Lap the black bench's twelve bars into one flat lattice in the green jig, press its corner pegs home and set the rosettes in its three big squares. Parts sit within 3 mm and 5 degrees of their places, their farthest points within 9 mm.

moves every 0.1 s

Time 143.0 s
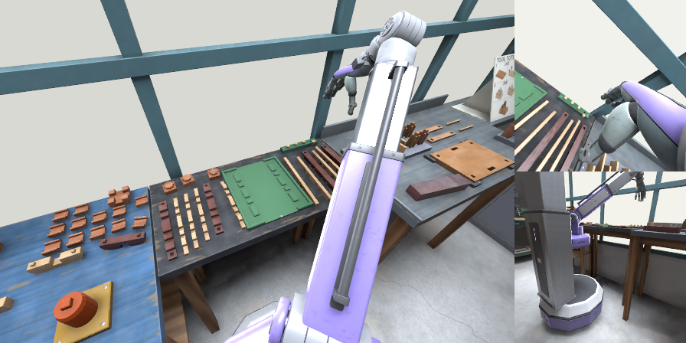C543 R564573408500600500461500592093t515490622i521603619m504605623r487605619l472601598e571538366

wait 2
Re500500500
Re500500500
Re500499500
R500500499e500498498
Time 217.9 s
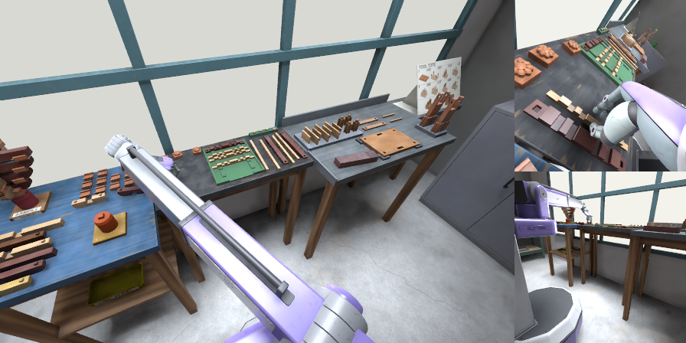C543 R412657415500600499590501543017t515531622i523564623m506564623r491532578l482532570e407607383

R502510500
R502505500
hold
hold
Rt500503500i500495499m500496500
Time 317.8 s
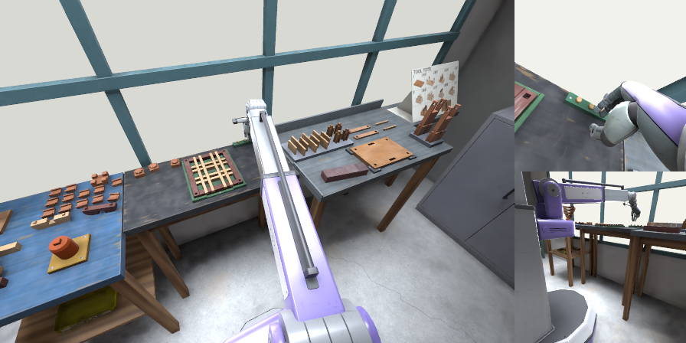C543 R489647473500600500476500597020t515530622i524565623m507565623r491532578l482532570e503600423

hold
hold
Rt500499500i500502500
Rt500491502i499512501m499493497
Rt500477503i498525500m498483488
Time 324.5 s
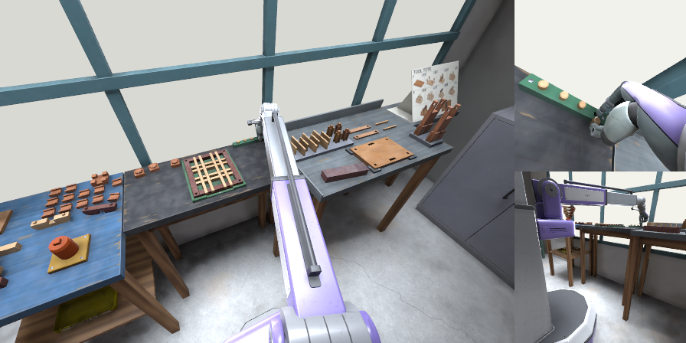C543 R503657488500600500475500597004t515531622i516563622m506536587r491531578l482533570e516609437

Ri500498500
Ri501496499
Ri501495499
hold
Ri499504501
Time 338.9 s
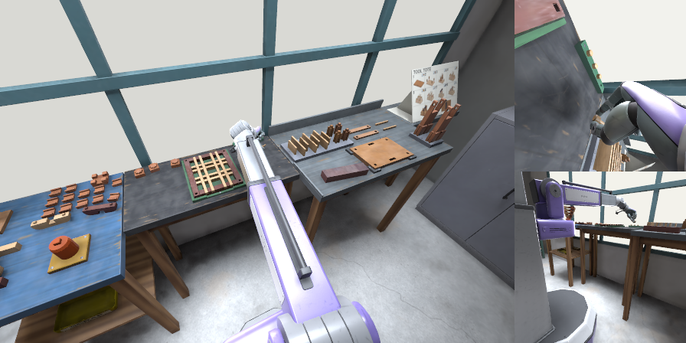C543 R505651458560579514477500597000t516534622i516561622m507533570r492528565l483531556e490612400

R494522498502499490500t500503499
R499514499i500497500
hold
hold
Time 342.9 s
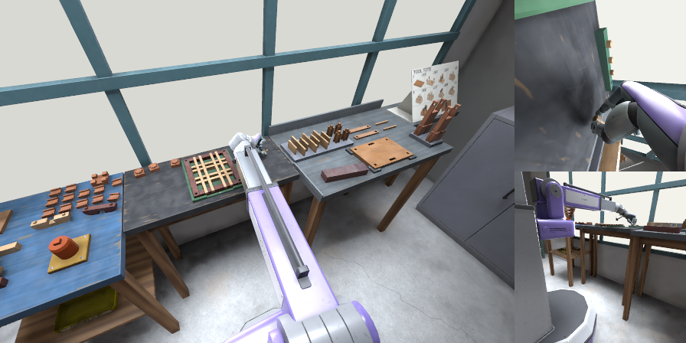C543 R508659460569570517476500597000t514536622i516560622m507532572r492528565l483531557e490621401

R501466499500501502500m500500498r500501498
R500463501501501504500
R500468504502501507500
R501479507504502511500
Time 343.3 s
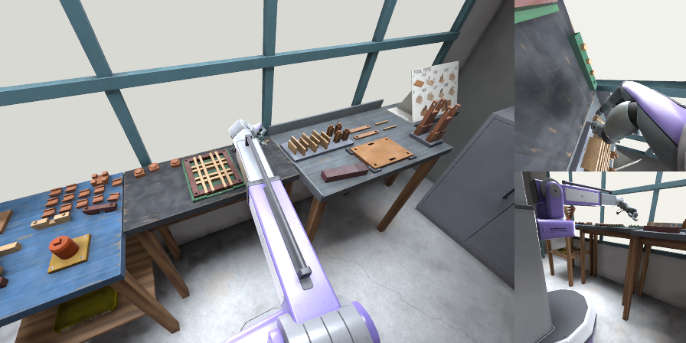C543 R508646461565574518477497597000t514536622i516560622m507532570r492529564l483531557e492609401

R501490510504503515500
R501496510504503516500
R500497510504503516500
R500498510504504517500
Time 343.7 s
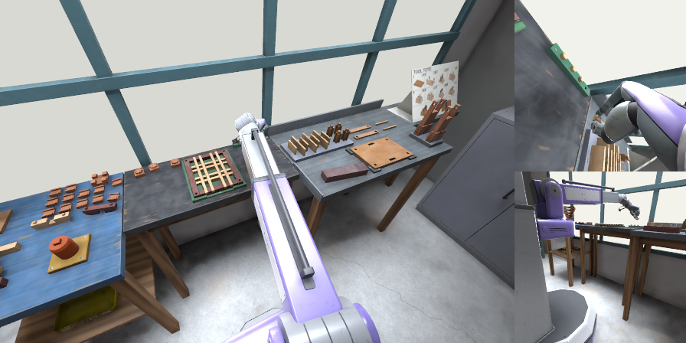C543 R507644465549585519483488598000t514536622i516560622m507532570r492529564l483531557e497605404

R501498510504504517500
R501498510504504516500
R501498510503504516500
R501499510503504516500
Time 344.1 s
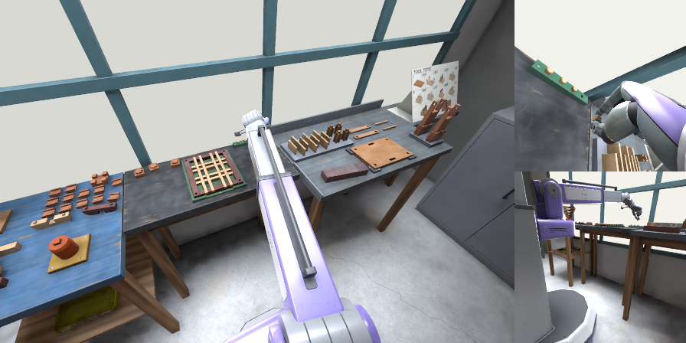C543 R507643470529593521493480598000t514536622i516560622m507532570r492529564l483531557e503604407

R501499510503504516500
R501499509502504517500
R501498510502504517500
R501498510502504516500
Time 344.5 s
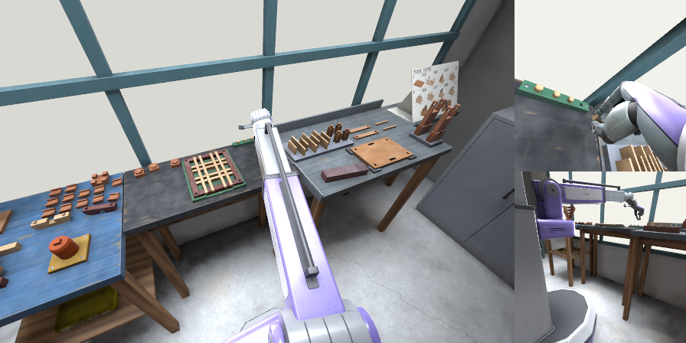C543 R506644474511597523502477597000t514536622i516560622m507532570r492529564l483531557e508604410

R501499510501504516500
R501499510501504517500
R500499510501504517500
R501499510501504516500
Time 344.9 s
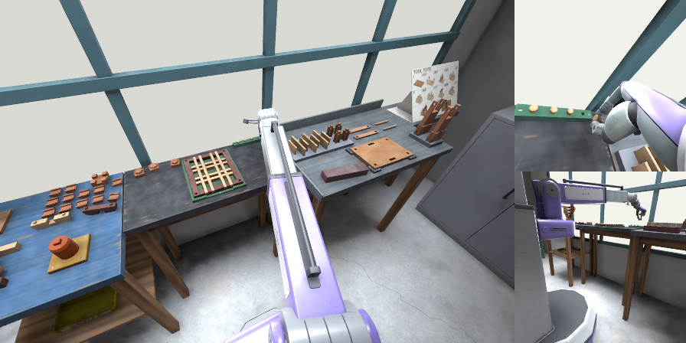C543 R505643479487596525515477596000t514536622i516560622m507532570r492529564l483531557e514605414

R501499510500504516500
R501500510500503517500
R501500510500504517500
R501500510499504517500
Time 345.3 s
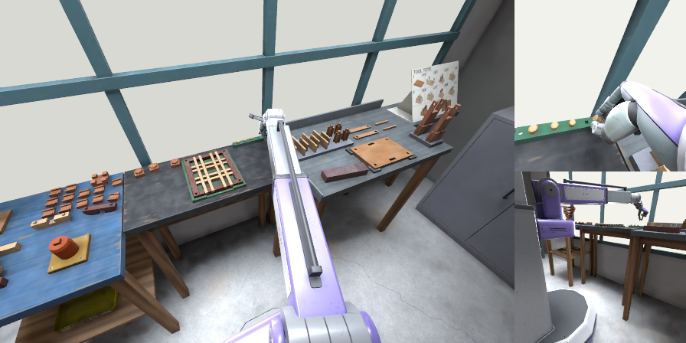C543 R505643483469591525523481595000t514536622i516560622m507532570r492529564l483531557e520607418

R500500510499503517500
R500500510499503517500
R500500510499504516500
R500500509498503516500
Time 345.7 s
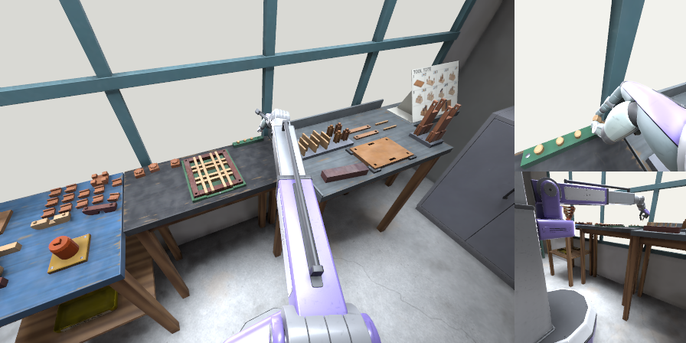C543 R503644488447581526533491594000t514536622i516560622m507532570r492529564l483531557e525609422

R500506508498503515500
R501516507498502512500
R501522504499501507500
R500520501
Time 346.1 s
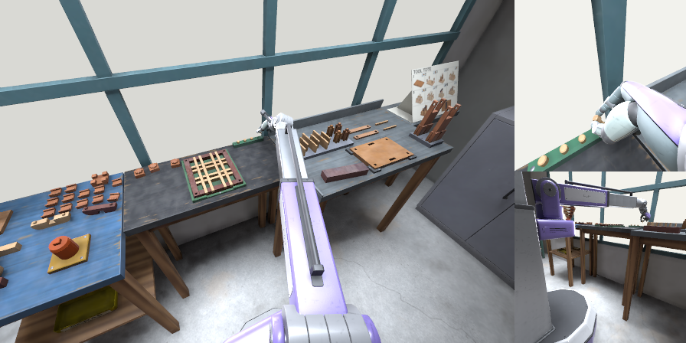C543 R503649491435571526536499593000t514536622i516560622m507532570r492529564l483531557e528616426

R500514499
hold
hold
R500499499
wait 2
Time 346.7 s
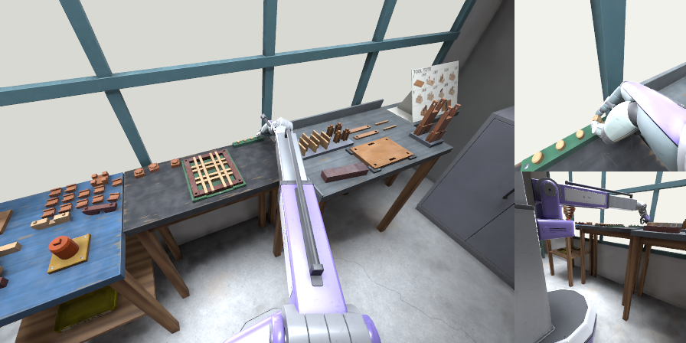C543 R503653491435571526536499593000t514536622i516560622m507532570r492529564l483531557e528620426

R500501500
R499503501
R499504500
R500503499
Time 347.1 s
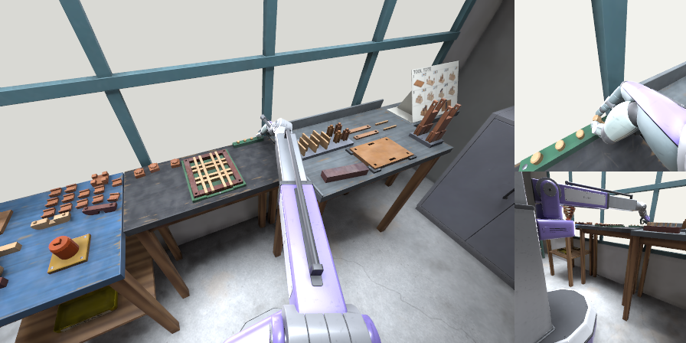C543 R503654491435571526536499593000t514536622i516560622m507532570r492529564l483531557e528621426

hold
hold
hold
R500500499
hold
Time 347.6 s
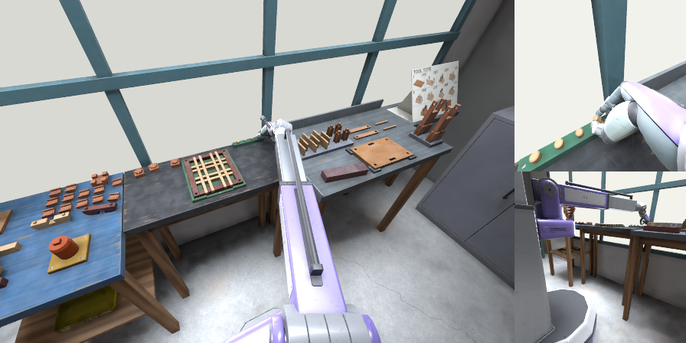C543 R503655491435571526536499593000t514536622i516560622m507532570r492529564l483531557e528622426

R500500500
hold
hold
hold
R501500499
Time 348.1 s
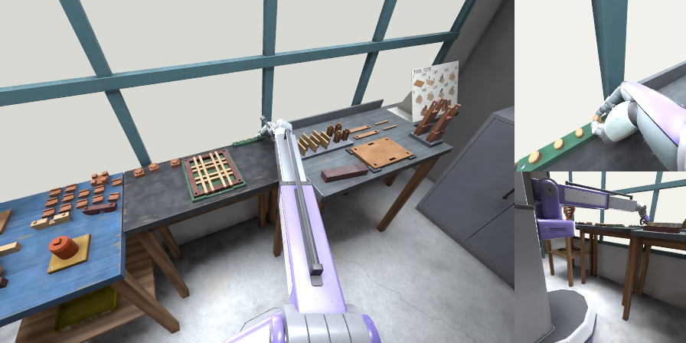C543 R503655491435571526536499593000t514536622i516560622m507532570r492529564l483531557e528622426

hold
R500500499
R500500499
hold
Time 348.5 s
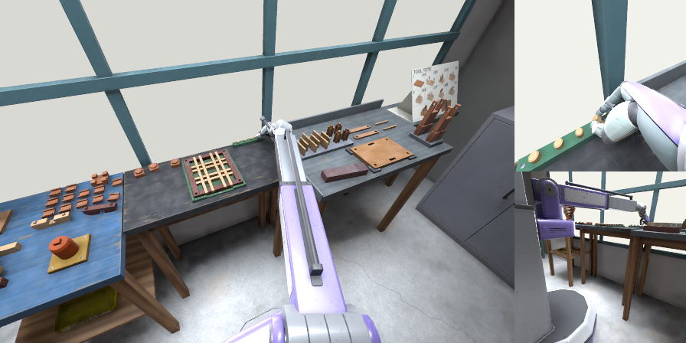C543 R502656491435571526536499593000t515536622i516560622m507532570r492529564l483531557e528622426

hold
R501496499
R501493499
hold
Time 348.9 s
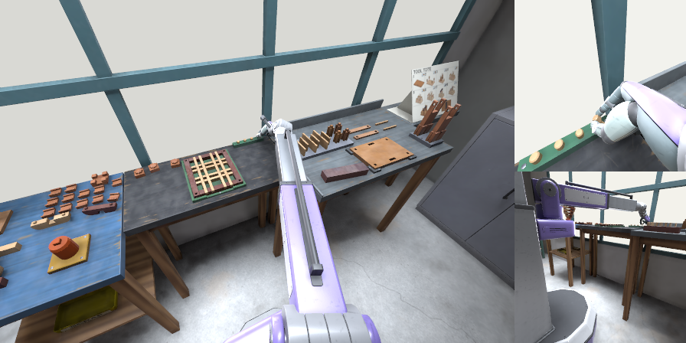C543 R503654491435571526536499593000t515536622i516560622m507532570r492529564l483531557e528621426

R500496499
R500498499
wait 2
R500499500
R499499501
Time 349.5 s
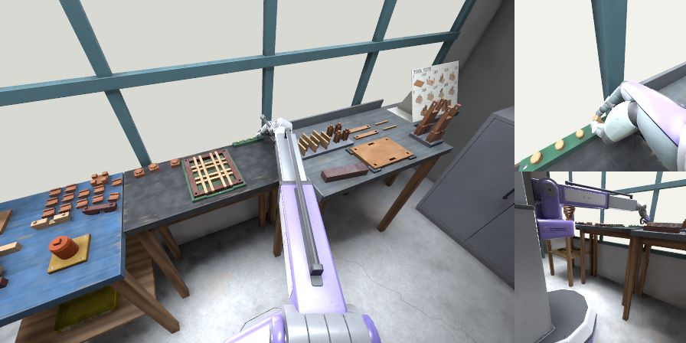C543 R503654491435571526536499593000t515536622i516560622m507532570r492529564l483531557e528621426

R499500501
R500501500
R501501499
R501500499
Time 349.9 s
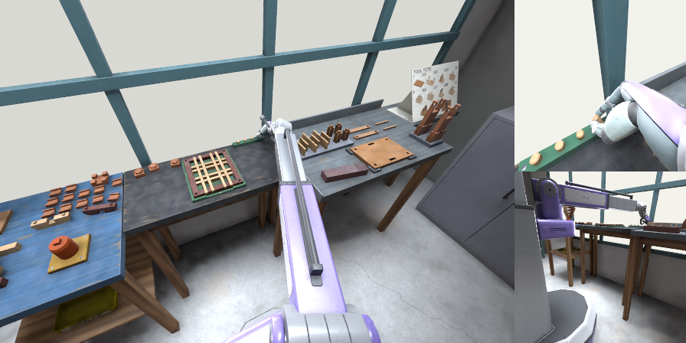C543 R502655492435571526536499593000t515536622i516560622m507532570r492529564l483531557e528621427

hold
hold
R500500499
hold
R500500499
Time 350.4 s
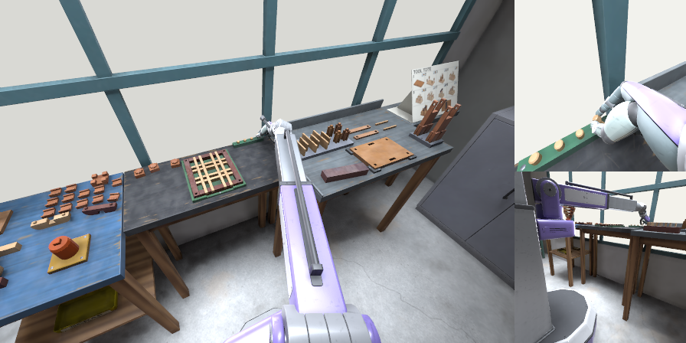C543 R502655492435571526536499593000t515536622i516560622m507532570r492529564l483531557e528622427

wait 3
R501500500
hold
R500500499
hold
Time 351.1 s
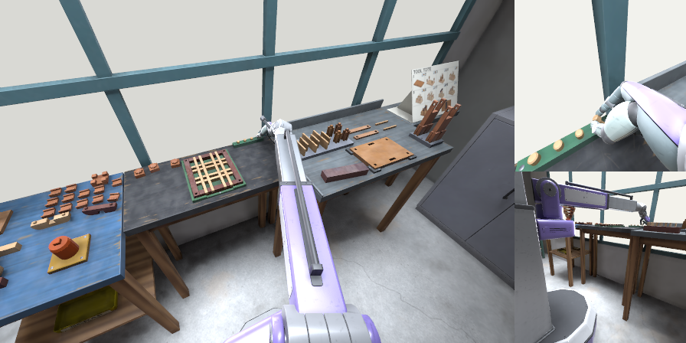C543 R502656492435571526536499593000t515536622i516560622m507532570r492529564l483531557e528622427

hold
hold
R501496499
R501493499
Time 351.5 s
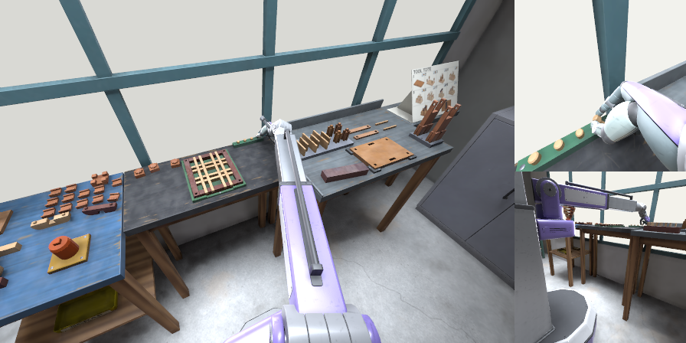C543 R502655492435571526536499593000t515536622i516560622m507532570r492529564l483531557e528622427

hold
R500497499
R500498499500500501500
hold
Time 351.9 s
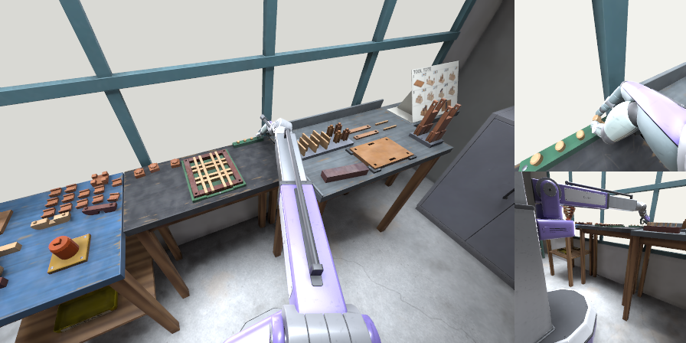C543 R502654492435571526536500593000t515536622i516560622m507532570r492529564l483531557e528621427

hold
R501499498
R502499496
R502500496
